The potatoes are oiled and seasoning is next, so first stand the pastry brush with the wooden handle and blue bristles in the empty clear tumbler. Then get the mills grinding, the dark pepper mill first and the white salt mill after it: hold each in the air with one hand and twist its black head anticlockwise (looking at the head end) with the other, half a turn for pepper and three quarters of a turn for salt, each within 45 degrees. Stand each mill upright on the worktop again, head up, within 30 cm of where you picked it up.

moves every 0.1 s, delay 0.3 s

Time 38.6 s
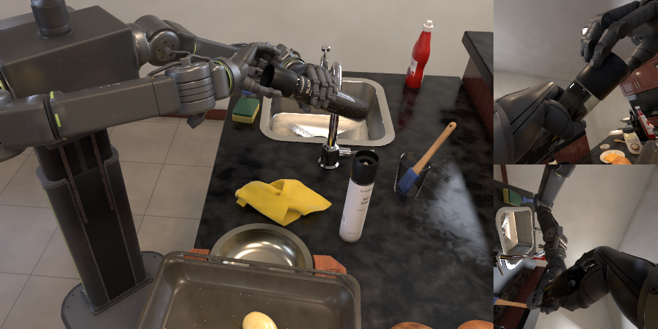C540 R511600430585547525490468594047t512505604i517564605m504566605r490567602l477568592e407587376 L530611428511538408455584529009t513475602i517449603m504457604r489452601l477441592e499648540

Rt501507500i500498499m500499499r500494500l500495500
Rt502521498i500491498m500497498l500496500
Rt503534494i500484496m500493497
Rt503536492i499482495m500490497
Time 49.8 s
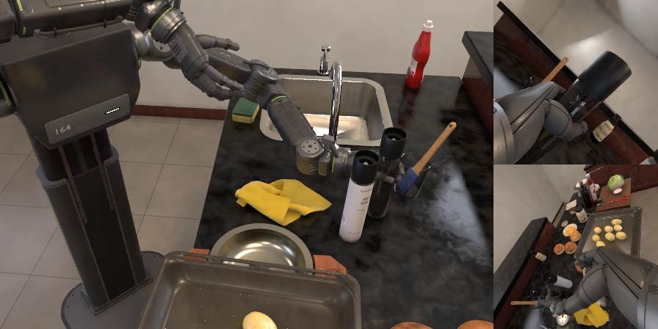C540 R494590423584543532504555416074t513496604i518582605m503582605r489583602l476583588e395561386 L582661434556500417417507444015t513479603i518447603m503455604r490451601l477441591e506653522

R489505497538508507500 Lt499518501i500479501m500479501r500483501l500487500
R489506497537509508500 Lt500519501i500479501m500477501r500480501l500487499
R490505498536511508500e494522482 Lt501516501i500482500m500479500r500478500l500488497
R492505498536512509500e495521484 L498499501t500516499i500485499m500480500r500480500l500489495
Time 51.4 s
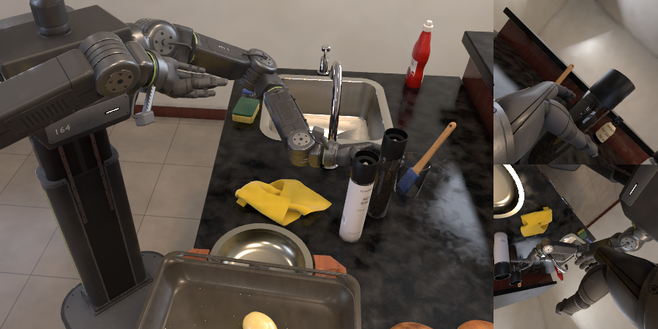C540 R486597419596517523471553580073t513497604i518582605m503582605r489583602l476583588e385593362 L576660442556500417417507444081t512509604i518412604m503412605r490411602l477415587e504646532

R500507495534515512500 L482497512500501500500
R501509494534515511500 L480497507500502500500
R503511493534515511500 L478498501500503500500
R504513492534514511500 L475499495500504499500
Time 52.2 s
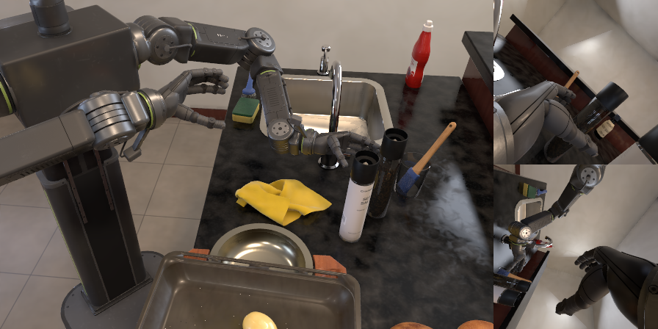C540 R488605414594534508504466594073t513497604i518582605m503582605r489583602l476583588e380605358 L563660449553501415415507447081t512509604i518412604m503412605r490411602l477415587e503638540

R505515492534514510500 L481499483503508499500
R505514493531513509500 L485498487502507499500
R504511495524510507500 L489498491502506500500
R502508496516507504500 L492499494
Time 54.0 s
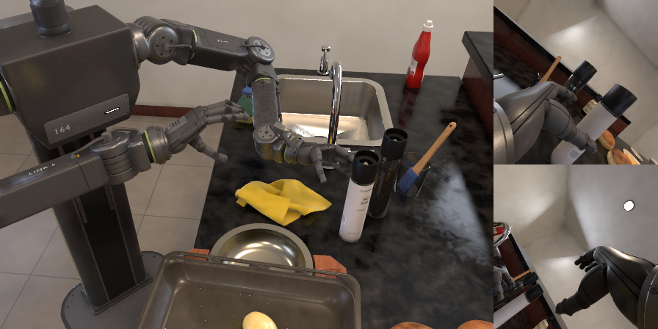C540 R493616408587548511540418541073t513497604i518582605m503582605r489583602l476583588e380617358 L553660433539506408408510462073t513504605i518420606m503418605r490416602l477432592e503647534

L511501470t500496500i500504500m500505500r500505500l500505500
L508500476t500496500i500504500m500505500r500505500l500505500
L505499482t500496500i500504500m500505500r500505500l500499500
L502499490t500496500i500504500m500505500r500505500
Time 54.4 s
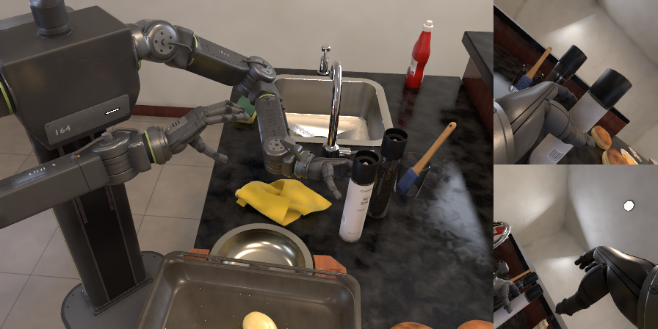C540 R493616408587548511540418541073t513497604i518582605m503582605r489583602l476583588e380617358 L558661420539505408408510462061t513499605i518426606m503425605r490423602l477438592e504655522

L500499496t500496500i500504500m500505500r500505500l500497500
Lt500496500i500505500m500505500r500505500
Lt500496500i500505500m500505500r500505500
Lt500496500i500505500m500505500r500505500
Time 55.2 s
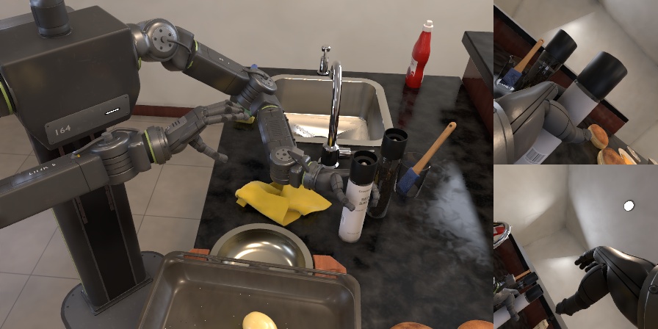C540 R493616408587548511540418541073t513497604i518582605m503582605r489583602l476583588e380617358 L560661414539506408408510462040t513490605i518437606m503437605r490435602l477437592e504657517

Lt500495500i500501500m500505500r500505500
Lt500494500m500505500r500505500
Lt500494500m500505500r500505500
Lt500499500m500505500r500505500
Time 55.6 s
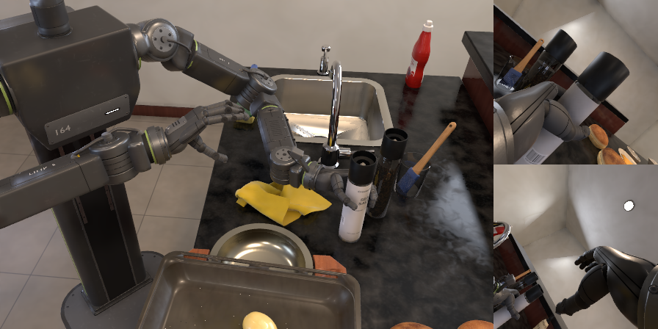C540 R493616408587548511540418541073t513497604i518582605m503582605r489583602l476583588e380617358 L560661414539506408408510462028t513484605i518443606m503443605r490442602l477438592e504657517

Lm500505500r500505500
Lm500505500r500505500
Lm500505500r500499500
Lm500505500r500499500
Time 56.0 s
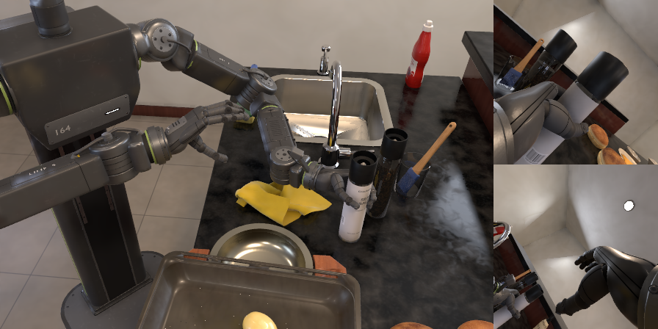C540 R493616408587548511540418541073t513497604i518582605m503582605r489583602l476583588e380617358 L560661414539506408408510462023t513481605i518441606m503449605r490447602l477438592e504657517

Lt500492498i500504499m500501499r500502499
Lt502478494i500511497m500504497l500501500
Lt503468488i499516495m501508495r500504498l500502500
Lt503470487i499517494m501510495r500505498
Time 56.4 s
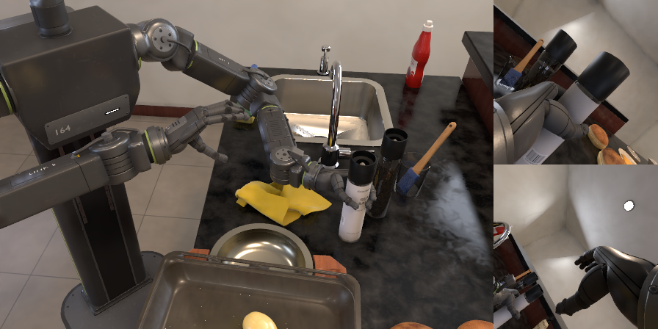C540 R493616408587548511540418541073t513497604i518582605m503582605r489583602l476583588e380617358 L560661414539506408408510462022t513482605i518442606m503453606r490448602l477438592e504657517

Lt502474489m501510495r501506498l500502500
Lt501477491l500503500
hold
Lt501475490i500514496
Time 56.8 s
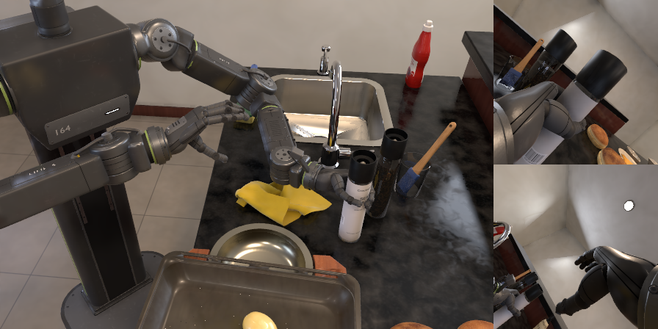C540 R493616408587548511540418541073t513497604i518582605m503582605r489583602l476583588e380617358 L560661414539506408408510462009t514472602i517446604m504455604r489450601l477439592e504657517

Li500513496m500507497l501502500
L499499501
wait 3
L499495501
L498490501
L498480500500500499500
L496472500500501497500
L490465498501502492500
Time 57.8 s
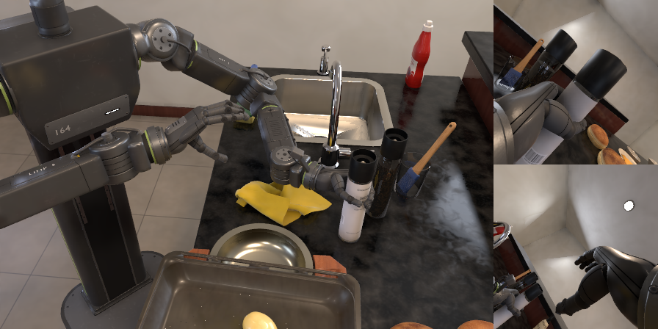C540 R493616408587548511540418541073t513497604i518582605m503582605r489583602l476583588e380617358 L560661414539506408408510462010t514474602i517447603m504456604r490451601l477440592e504656517

L483463496503502486500
L474462493504504477500
L467463492505505470500
L462465490506506466500
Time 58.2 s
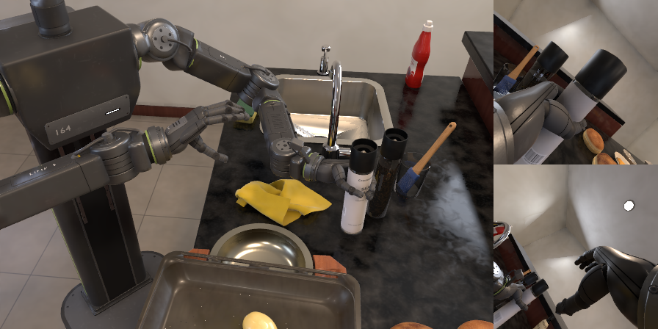C540 R493616408587548511540418541073t513497604i518582605m503582605r489583602l476583588e380617358 L559651414538504407408516463010t514474602i517447603m504456604r490451601l477440592e506653518

L459468490507506464500
L457476490507506464500t500475490e503496499
L455484490508506464500
L456492490508505466500
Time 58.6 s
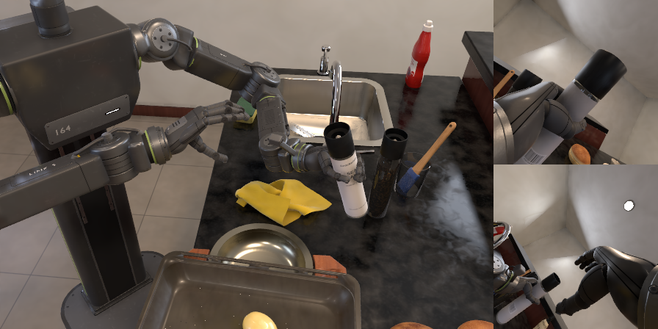C540 R493616408587548511540418541073t513497604i518582605m503582605r489583602l476583588e380617358 L547638411533498406419550470010t514474603i517447603m504456604r490451601l477440592e507652519

L459497491508504469500i500512497m500506498
L467500493507503476500
L477500496505502483500
L487500498503502491500
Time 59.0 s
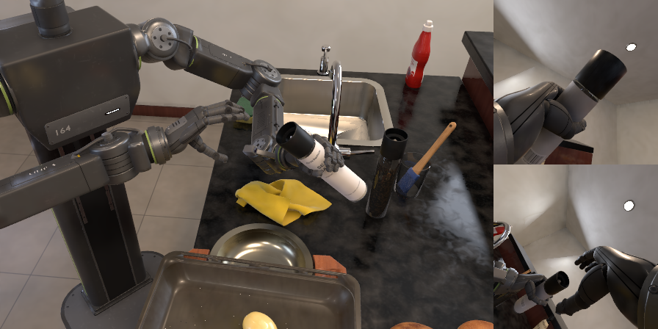C540 R493616408587548511540418541073t513497604i518582605m503582605r489583602l476583588e380617358 L532633407525494403447582481010t513474603i517447603m504456603r490451601l477440592e507652519

hold
L497499500
hold
hold
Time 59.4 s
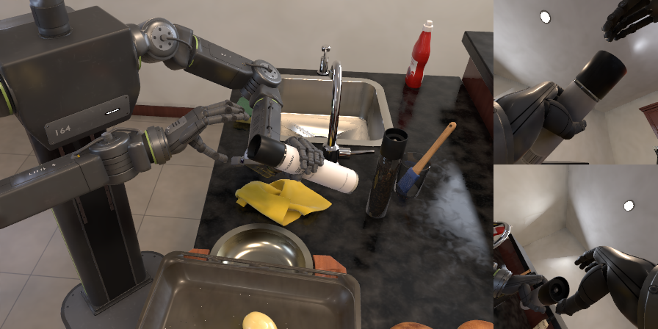C540 R493616408587548511540418541073t513497604i518582605m503582605r489583602l476583588e380617358 L524633405522495403463592487010t513474603i517447604m503456604r490452601l477441592e507651519

hold
R502502501t500504500i500496500m500497500r500498500l500501500
R506504503t500506500i500494500m500495500r500496500l500499501
R513509504500499501500t500506500i500494500m500495500r500496500 Lt499475491l501502499
R519512506t500506500i500494500m500495500r500496500l500496502
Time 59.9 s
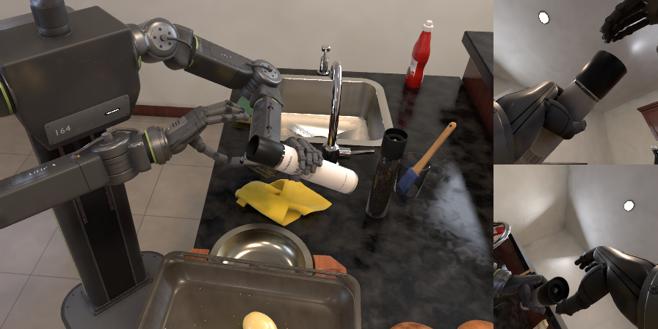C540 R493616408587548511540418541071t513498604i518581605m503582605r489583602l476583588e380617358 L524633405522495403463592487010t513474603i517447604m503456604r490452601l477441592e507651519

R523514505500500501500t500506500i500494500m500495500r500496500
R523514505t500506500i500494500m500495500r500495500l500497501
R518511504t500505500i500494500m500495500r500495500l501496502
R512507503t499500500i500495500m500495500r500495500
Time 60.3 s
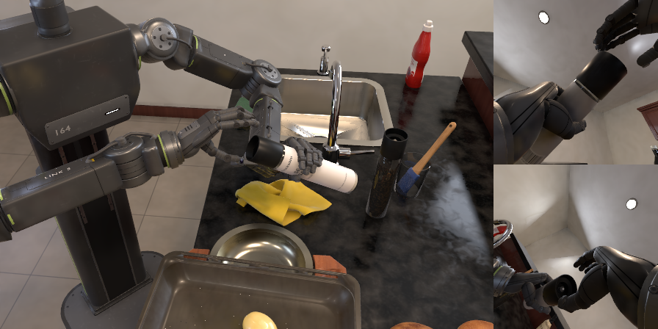C540 R500620410587549512540418541056t513505604i517573605m503575605r489577602l476580590e387620360 L524633405522495403463592487011t513475603i517447604m503456604r490452601l478442591e507651519

Rt500499500i500495500m500495500r500495500l500493501
Ri500495500m500495500r500495500l500493501
R499500500i500495500m500495500r500495500
Rt500501500i500496500m500495500r500495500l500495500
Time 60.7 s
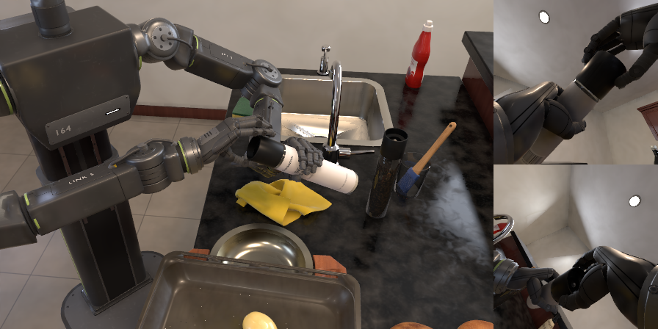C540 R506623411586549512541418541050t512505604i517566605m503569605r489571602l477575592e392624363 L524633405522495402463592487011t513475603i517447604m503456604r490452601l478442591e507651519

Ri500498500m500495500r500495500 Lr500503499l499501500
Ri500501500m500495500r500495500l500496500
Rt500503500i500499500m501500500r500493500l500495500
Rt501517499i500493499m500498499l500493500
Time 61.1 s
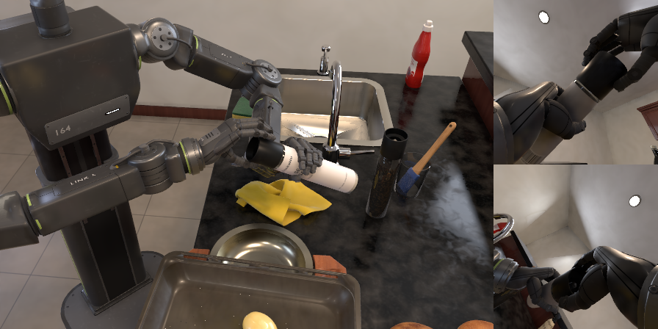C540 R506624411586549511541418541046t512504604i517562605m503563605r489565602l477567592e392624363 L524633405522495403463592487011t512475603i517447604m503456604r490452601l477441591e507651519

Rt502530496i500486497m500494498
Rt503537492i500482495m500490497
Rt503535492
R498499501497498499500t503536490i499479494m500487496r500497500l500498500
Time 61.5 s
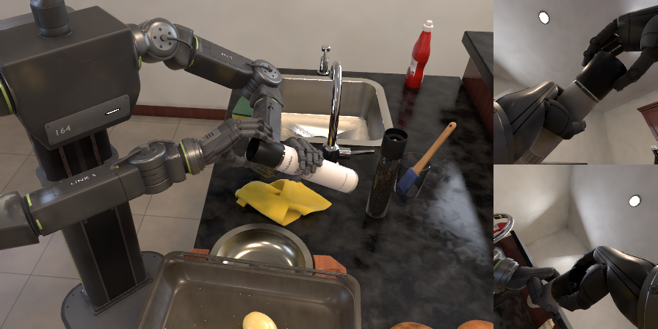C540 R506624411586549511541418541043t512507604i518562605m503564605r489558602l477560592e392624363 L524633405522495403463592487011t512475603i517447604m503456604r490452601l477441591e507651519

R498499501488493498500r501494498
R497499500478487497500l500498500
R497500500466481495500t502532493i498481495m501488497r501495499
R497500500457476494500t499525496i499485497m502490498r500498500
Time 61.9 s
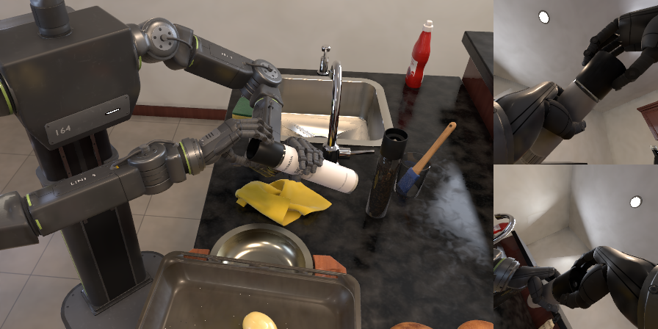C540 R506624411587549512539420546041t513509604i519562605m502563605r489557602l477558592e392623363 L524633405522495402463592487011t512475603i517447604m503456604r490452601l477442591e507651519

R497501500452473493500t497525495
R497501499451472494500t497529493i499483495m501490497r500498499
R497500499450472494500t497533492i499482495r500497499
R497500499450472494500t498536490i499480494m501488496
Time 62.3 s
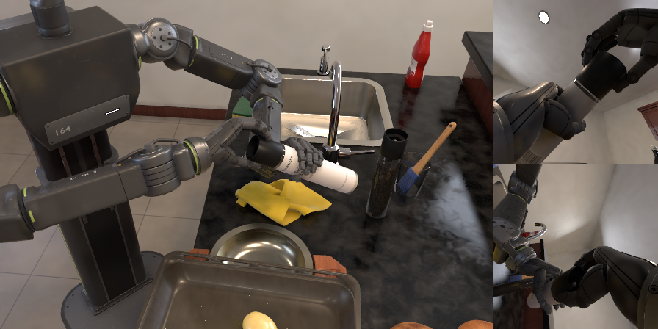C540 R505624411587548511516452586041t516508605i518561606m503562605r489556602l477557592e394616363 L524633405522495403463592487011t512475603i517447604m503456604r490452601l477441591e507651519

R497500499450472493500 Lt501475491l500502500
R498499498450472493500t497536490
R498499498450472493500r501497499
R498498498450472494500
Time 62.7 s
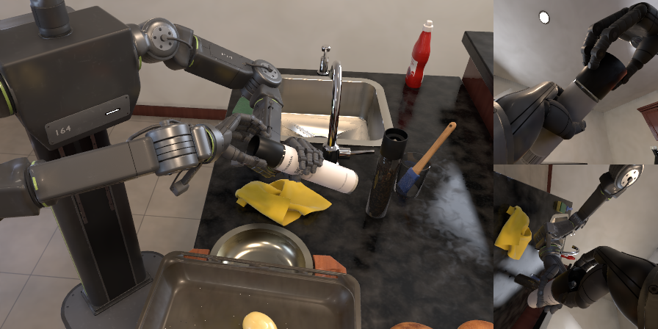C540 R505625410587548512480512597040t515509604i519561605m503562605r489556602l477557592e401604367 L524633405522495403463592487011t512475603i517447604m503456604r490452601l477442591e507651519

R499498499449472494500
R499498499449472493500
R499497499449472493500
R499497499450473493500
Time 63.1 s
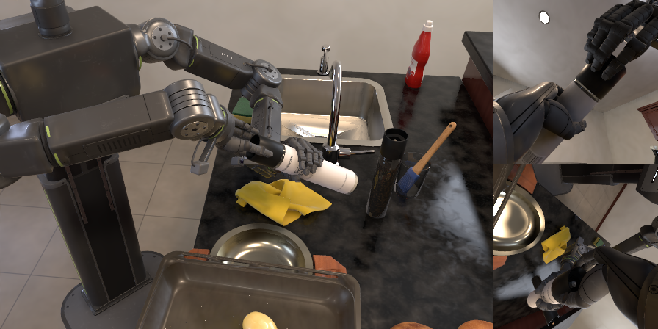C540 R505625409586549512454566560041t514509605i519561605m503563605r489556602l477557592e407592374 L524633405522495403463592487011t513475603i517447604m503456604r490452601l476442591e507651519

R499497500450473493500
R499497500450472493500
R499496501450472493500
R499497501450472493500 Lt499476491i501513496l501502500
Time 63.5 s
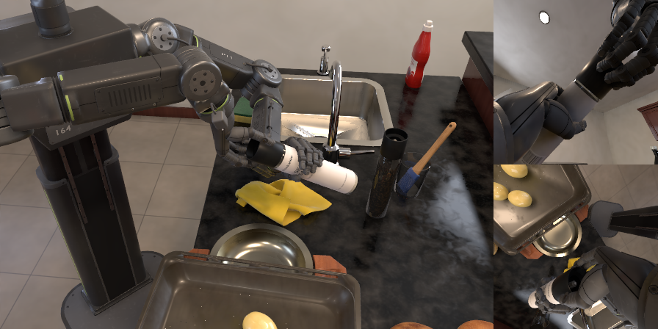C540 R505625408586549512452587492041t514509604i519561605m503563605r489556602l477557592e410580382 L524633405522495403463592487011t513475603i517447604m503456604r490452601l476442591e507651519

R499497502450472493500e502487512
R499497502450471493500e503499503
R499497502450471493500e503504499 Li500511497
R499498502450472493500e502503499
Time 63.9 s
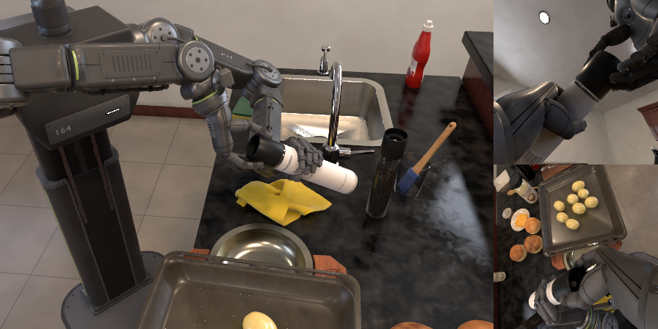C540 R506624408586549511473564428041t513509604i519561605m503563605r489557602l477557592e410572388 L524633406522495403463592487010t513475603i518447604m503456604r490452601l477442591e507651519

R499498503451473493500e501501500 L498498500501500498500
R498498504454474493500e500501500
R498498504463479494500e499504496
R498498503473485496500
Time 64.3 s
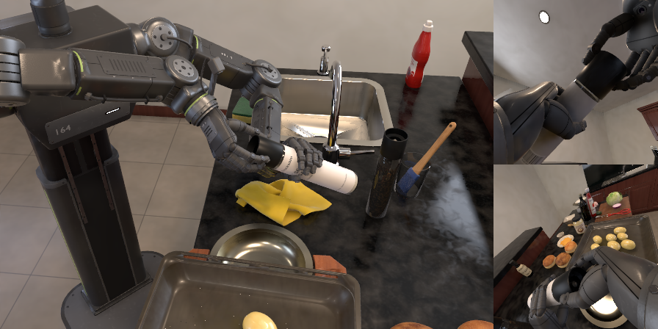C540 R506623408586549511508509401041t513509604i519561605m503563605r489557602l477557592e410572388 L524633405522495403463592487011t513475603i518447604m503456604r490452601l477442591e507651519

R498499501485492498500 L498499500
R498499501494496499500
hold
hold
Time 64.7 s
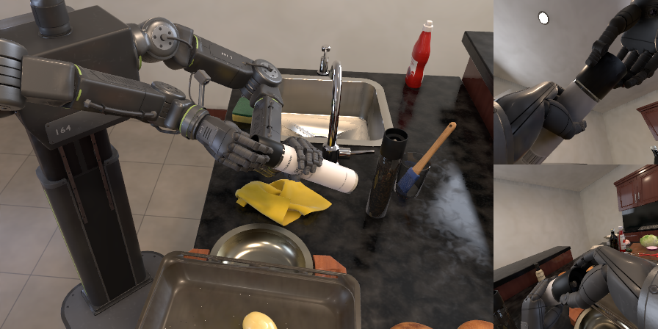C540 R506623409586549511529471409041t512509604i519561605m503563605r489557602l477557592e410573387 L524633405521495402464592487011t513475603i518447604m503456604r490452601l477442591e507651519

hold
Rt500527495i498485496m501490497r501497499
Rt500509499i499495499m500496499r500499500
Rt500499500i500501500m500501500r500501500l500501500
Rt500499500l500502500
Rt500499500i501502500m500502500r500502500l500503500
Rt500499500i500502500m500502500r500503500l500503500
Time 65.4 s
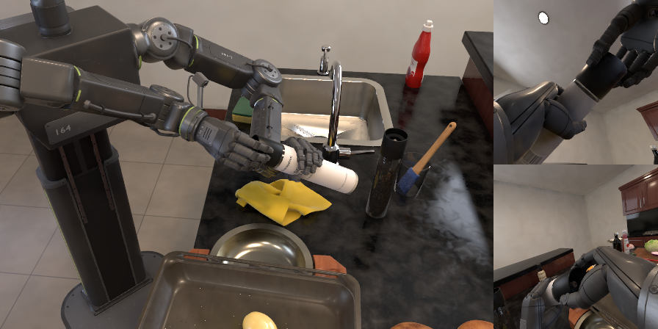C540 R506623409586549512530470409043t512507604i519562606m503564606r489558602l477557592e410573387 L524633405521495402463592487010t513475603i518447604m503456604r490452601l477442591e507651519

Rt500497500i500507500m500506500r500506500l500507500
Rt500494500i499511500m500510500r501514500l500517499
Rt500491500i499515500m500514500r501519500l500519498
Ri499513500m500512500l500515497
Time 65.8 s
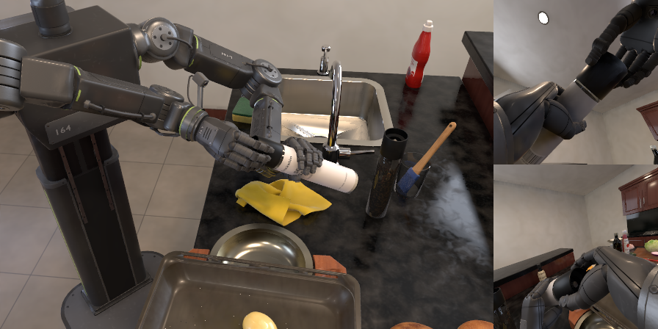C540 R506623409586549512530470409049t512505604i519565606m503567606r489562602l477562592e410573387 L524633405521495402464592487011t513475603i518447604m503456604r490452601l477442591e507651519

Rr500510499l500507497
hold
hold
hold
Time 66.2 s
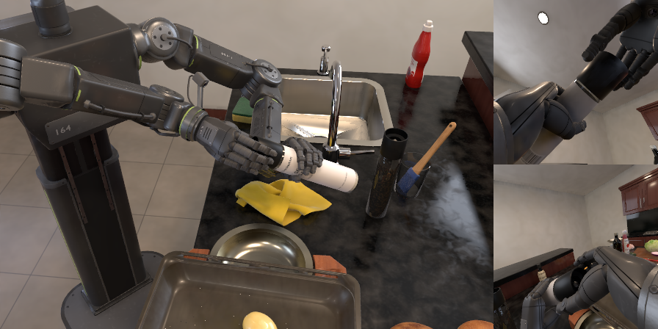C540 R506623409586549512530470409073t512496604i518582606m503582606r490580602l477581589e410573387 L524633405522495402464592487011t513475603i518447604m503456604r490452601l477442591e507651519

hold
R497499500 L499498500
hold
R494497500
R491495499
R483491498
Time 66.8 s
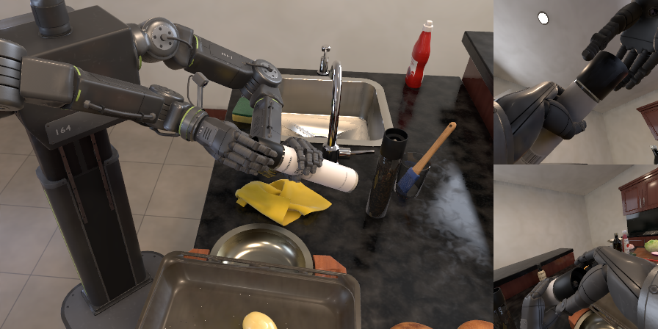C540 R506623409586549512530470409074t512496604i518583606m503583606r490583602l476583588e409573387 L525633405522495402464592487011t513475603i518447604m503456604r490452601l477442591e507651519

R477487497
R472484497
R472484497 L499499501500499501500
R477488498 L503500502500499504500
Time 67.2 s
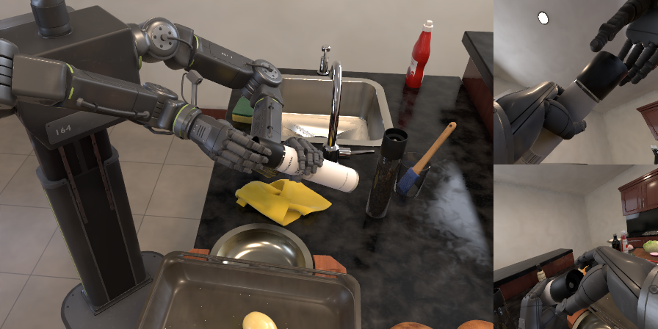C540 R501620408586549512530470409074t512496604i518583606m503583606r490583602l476583588e405570385 L525633405522495402464592487011t513475603i518447604m503456604r490452601l477442591e507651519

R484491499 L510502503499498508500
L522505505497497516500
L533507508495496523500
R498499500 L541510510494495529500
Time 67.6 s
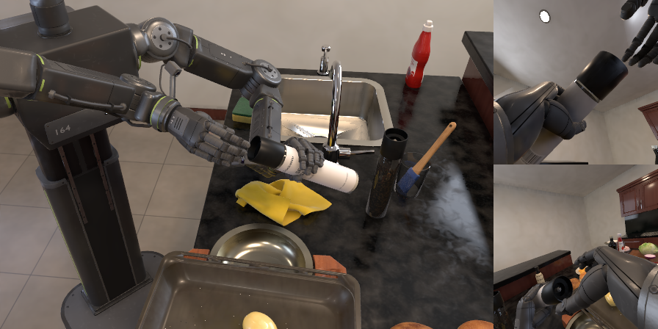C540 R493616408586549512530470409074t512496604i518583606m503583606r490583602l476583588e398567383 L526634406523496403459590486011t513475603i518447604m503456604r490452601l477442591e507651519

L544513511494494533500t501476492i499510498r500503499e500501498
L542517511493493535500e500502497
L540519510492492535500e500503495
L536521510491492534500i499512496e499504494
